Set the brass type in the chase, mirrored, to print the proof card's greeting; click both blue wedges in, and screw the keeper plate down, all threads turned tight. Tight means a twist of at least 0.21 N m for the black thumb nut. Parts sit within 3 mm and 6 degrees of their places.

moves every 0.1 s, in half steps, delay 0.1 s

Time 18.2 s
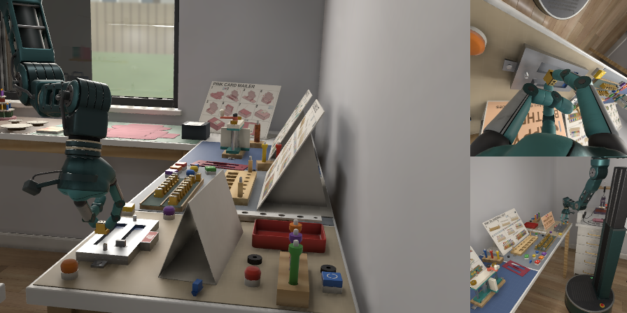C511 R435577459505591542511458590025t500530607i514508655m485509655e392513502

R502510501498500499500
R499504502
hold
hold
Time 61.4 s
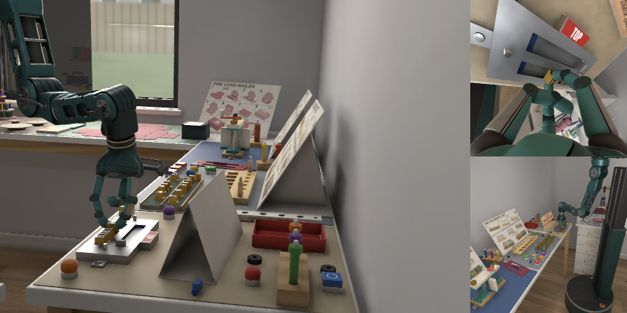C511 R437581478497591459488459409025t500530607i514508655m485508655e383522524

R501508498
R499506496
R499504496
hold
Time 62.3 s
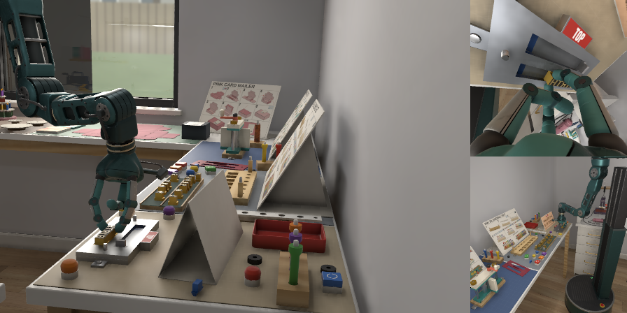C511 R437582478497591459488459409029t500530607i516509655m482511655e383522524

Rm495503500
Ri501500499m500500499
Ri500500498m502499498
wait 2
Ri500500499m500500499
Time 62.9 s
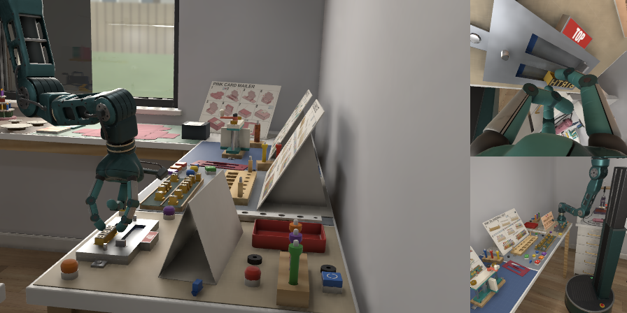C511 R437582478497591459488459409033t500530607i518511653m480512653e383522524

hold
hold
hold
R499484502
R502470509
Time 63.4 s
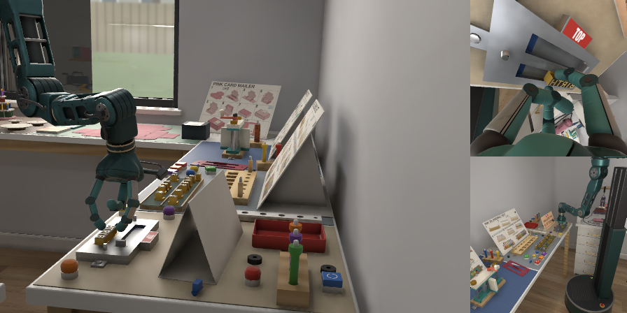C511 R437581478497591459489459409033t500530607i518511653m480512653e383522524

R510464532
R517470561
R527478592
R535486615499500502500
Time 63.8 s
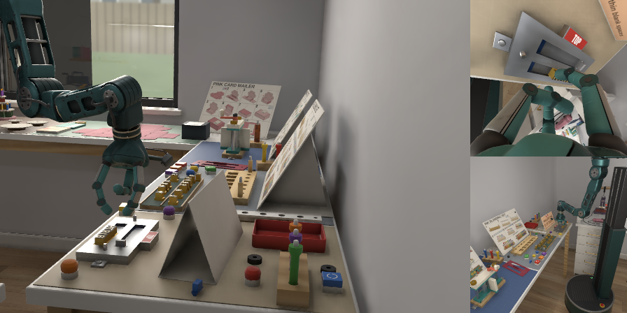C511 R440575489497591459488459410033t500530607i518511653m480512653e382523528

R538490626
R539492629
R539494631
R538494628
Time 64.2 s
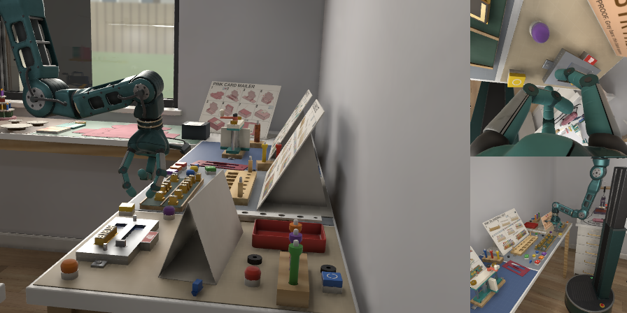C511 R448573516496591458489458410033t500530607i518511653m480512653e384523534

R538494628
R539494629
R539498629500500500500
R539500629
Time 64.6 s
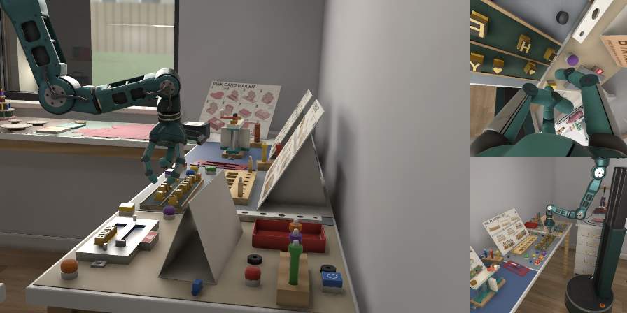C511 R456572542495591458489457410033t500530607i518511653m480512653e392521541

R539502629
R537504622502500501500
R531506606
R526506586
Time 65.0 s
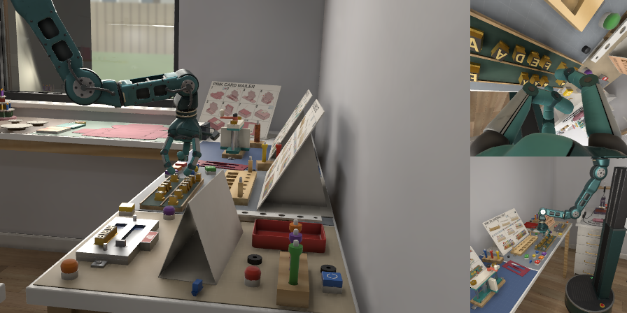C511 R463573567495590457489457410033t500530607i518511653m480512653e403515552

R517512559
R511518534
R505520514
R503516505
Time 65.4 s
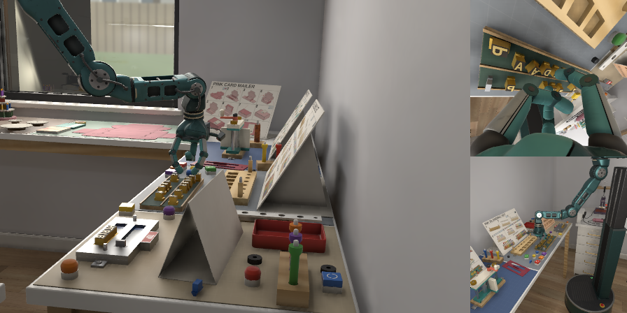C511 R466576576495590458489457410033t500529607i518511653m480512653e407511557

R500510500
hold
hold
hold
hold
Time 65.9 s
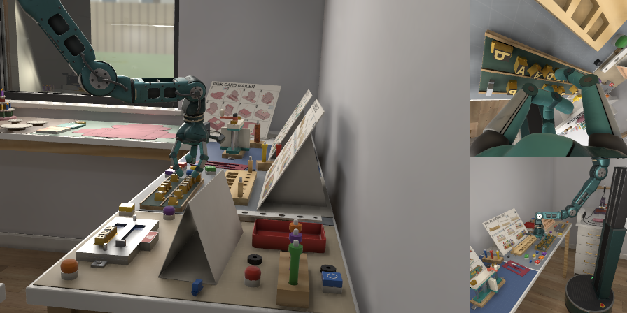C511 R466578576495591458489458410033t500530607i518511653m480512653e407511557

R500510500
R501522498500498500500
R500526500
R500520500500500500500
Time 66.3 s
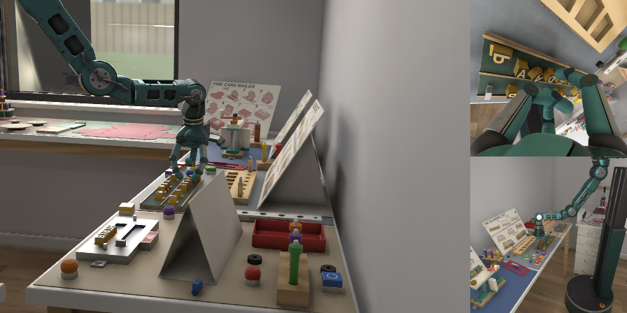C511 R466581575495591458490458410033t500530607i518511653m480512653e407511557

R500512500
hold
R500500500
hold
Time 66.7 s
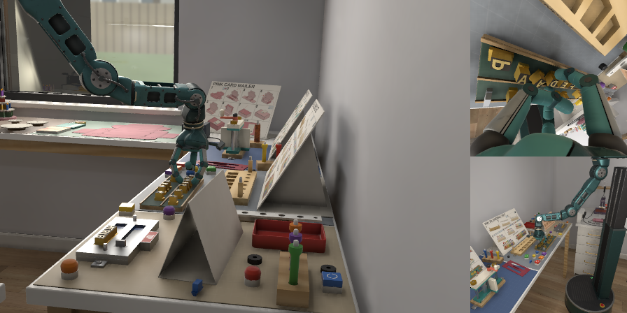C511 R466583575495591458490458410033t500529607i518511653m480512653e408511557

Ri492496500m507496501
hold
Rm508495500
Ri492496499m510494498
Ri489494497m511493497
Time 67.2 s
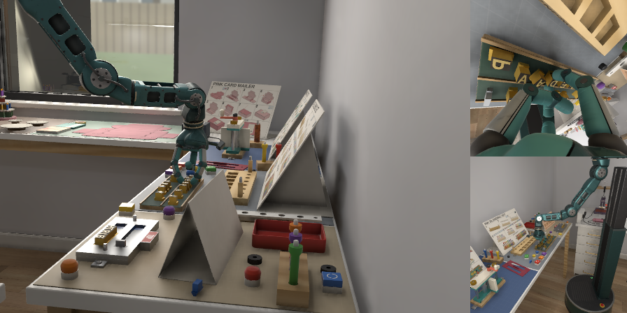C511 R466582575495591458490458410027t500530607i514508654m484510655e408511557

Ri488493496m511494496
Ri485492493
Ri485492492
hold
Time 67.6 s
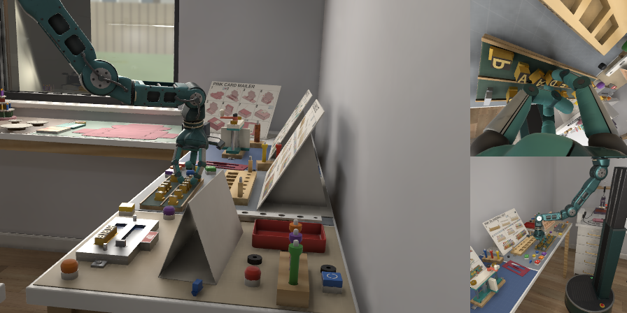C511 R466582575495591458489458410025t500530607i513508655m484509656e408511557

hold
R498484499
R497462495
R495444482
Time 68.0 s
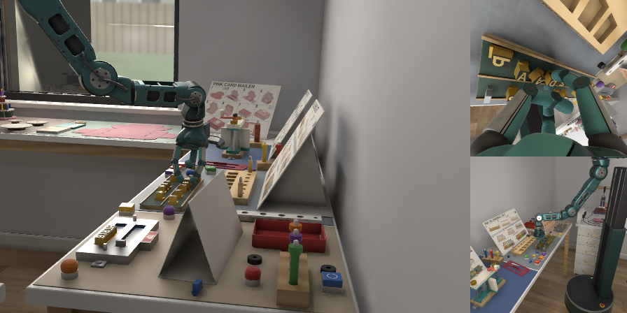C511 R466579575495591458490458410025t500530607i512507654m483510656e407512557

R490440462
R478454428
R469472400
R463488378
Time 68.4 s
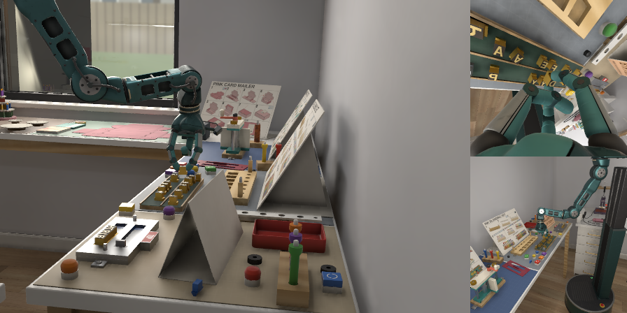C511 R462569562496591459489458410025t500530607i512507654m483510656e400517550

R461492369
R462498367
R461500369
R461502369498502499500
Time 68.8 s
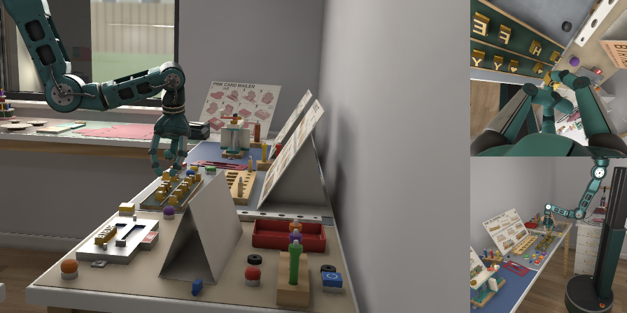C511 R454568535496591459489459410025t500530607i512507654m483510656e390522539

R460502367
R460504367
R462506367
R461510369
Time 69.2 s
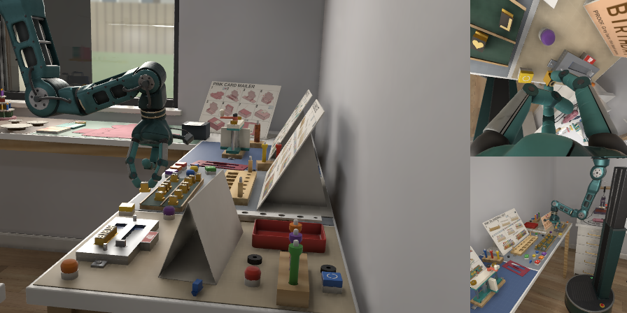C511 R445569508496591459488459410025t500530607i512507654m483510656e383523532

R464512374
R467518392
R476522413
R486532444
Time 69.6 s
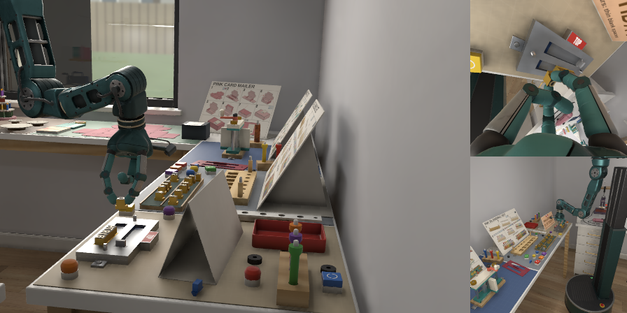C511 R438572486496591459488459410025t500529607i512507654m483510656e383523526

R493536471
R496530491
R499520498
R499512502
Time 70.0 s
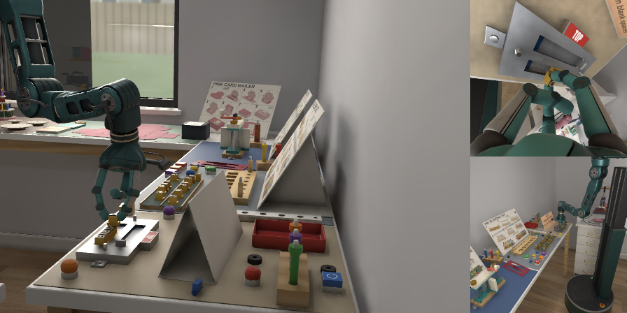C511 R437578482496591459489458410025t500530607i512507654m483510656e383523525

hold
R500500500
hold
hold
hold
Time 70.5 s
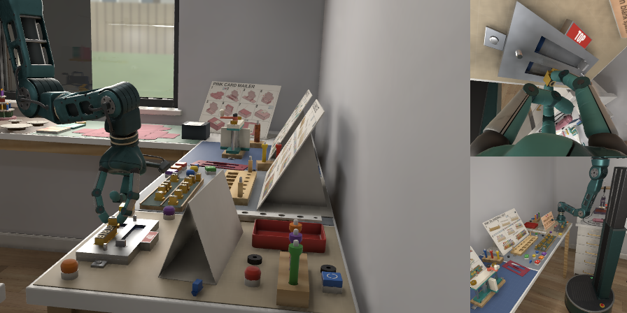C511 R437579482496591458489458410025t500530607i512507654m483510656e382523526

R507502498501516502500
R509504496503530505500
R509506496503526505500
R502508499
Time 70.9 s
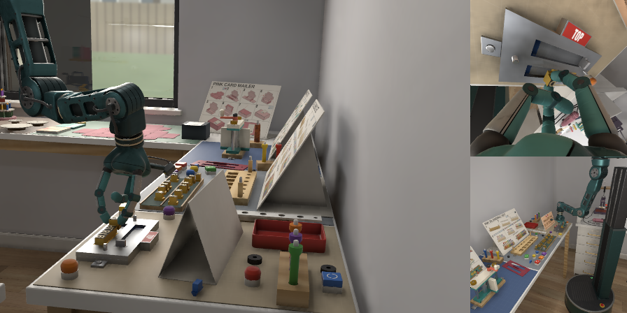C511 R438580481487591461477459412025t500530607i512507654m483510656e386522524

R500508500
R498506499
R498508499
R501508498
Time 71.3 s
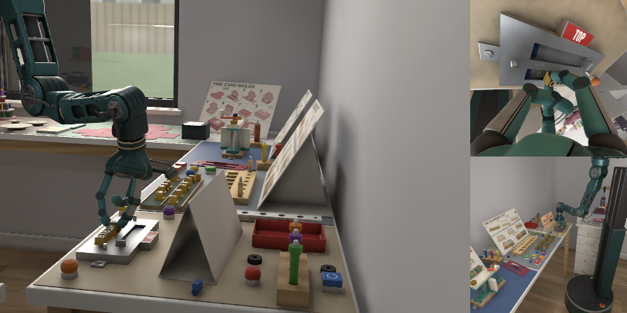C511 R438581481487591461476459412025t500530607i511507654m482510656e386522523

R501508498
R501504496
hold
hold
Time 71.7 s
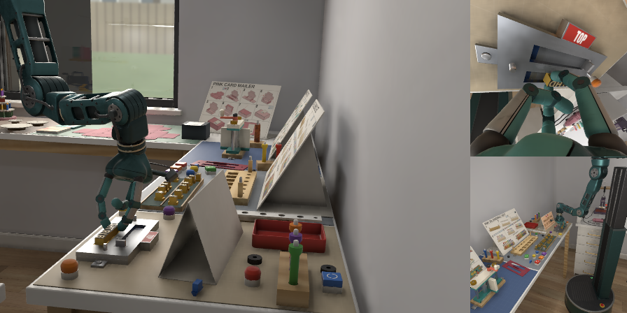C511 R439583481487591461476459412025t500529607i511507654m482510656e386521523

hold
Ri508505500m494504500
Ri507504499m491505500
Ri507504499m491505500
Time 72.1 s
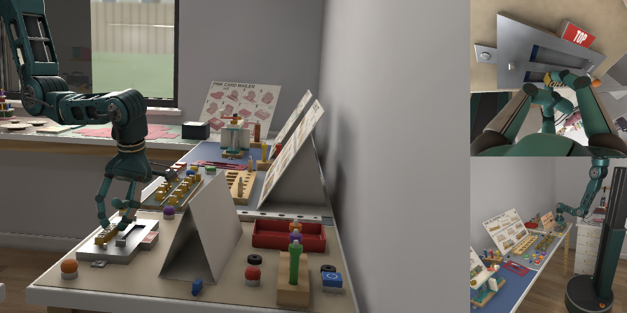C511 R439583481487591461476459412031t500530607i515509653m479512656e386521523

Ri505503500m495503500
Ri502501500m500500498
Rm502499497
hold
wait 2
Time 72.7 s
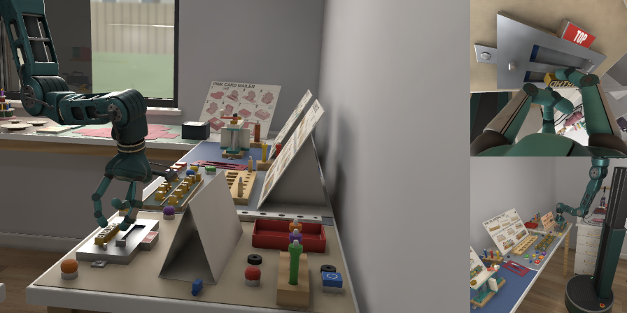C511 R439583481487591461476459412036t500530607i519511653m476514653e386521523

hold
hold
Rm505497500
hold
hold
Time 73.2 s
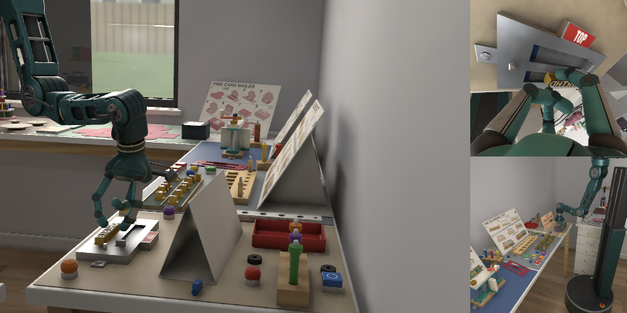C511 R439583481487591461476459412034t500530607i519511653m479512653e386521523

Rm502499499
hold
hold
hold
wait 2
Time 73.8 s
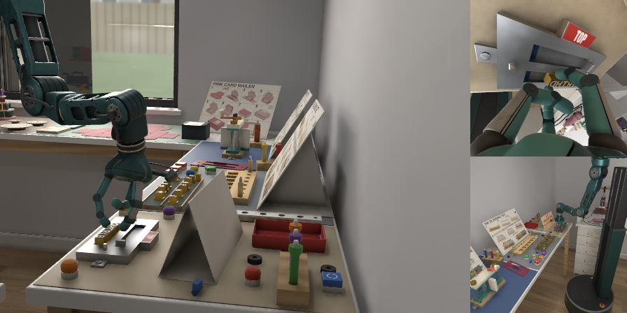C511 R439583481487591461476459412033t500529607i519511653m481511653e386521523

R499482502
R503466511
R510462538500498500500
R518470571
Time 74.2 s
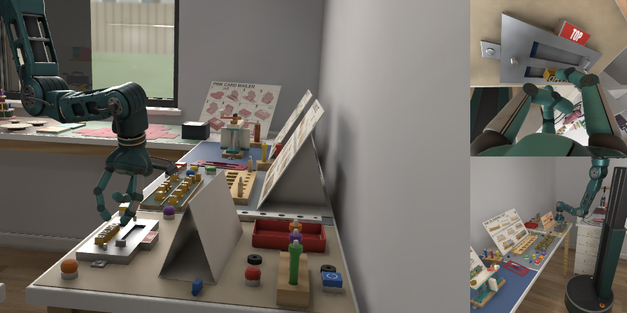C511 R439577484487591461477459412033t500530607i519511653m481511652e386522524

R527480605500496500500
R534488627500494500500
R537492639500494500500
R536492641501494498500
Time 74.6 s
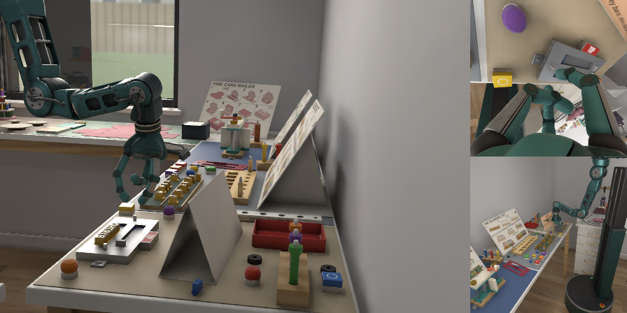C511 R446574508489591460480458411032t500530607i519511653m481511652e386523532

R536494641501494498500
R539494639
R539494639500496500500
R539496639502494499500
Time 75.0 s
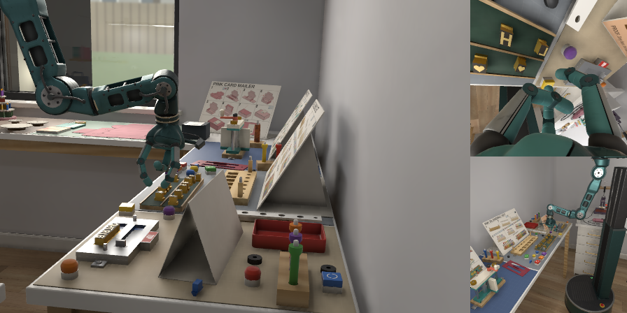C511 R453573537490590458483457411032t500530607i519511653m481511652e391521540

R539498639502494499500
R538498641502494499500
R537500639501494498500
R535502636501494498500
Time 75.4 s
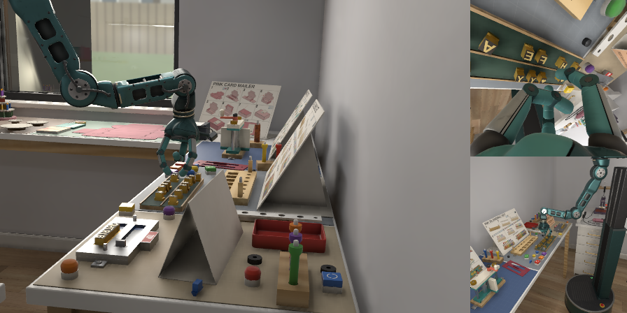C511 R461572565493590458487457411032t500530607i519511653m481511652e401516551

R533504621
R528506601502496499500
R520512572
R513516543502498499500
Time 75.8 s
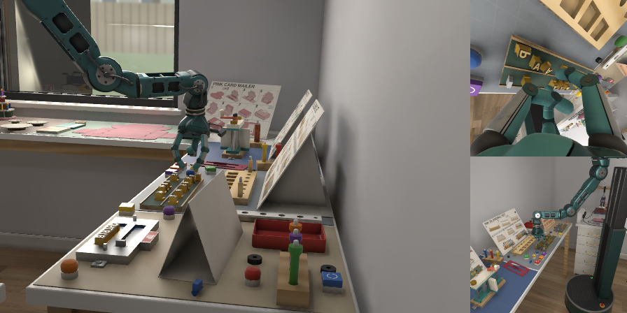C511 R467574587494590457489457410032t500530607i519511653m481511652e411507564

R505520518
R503518505
R500512500
hold
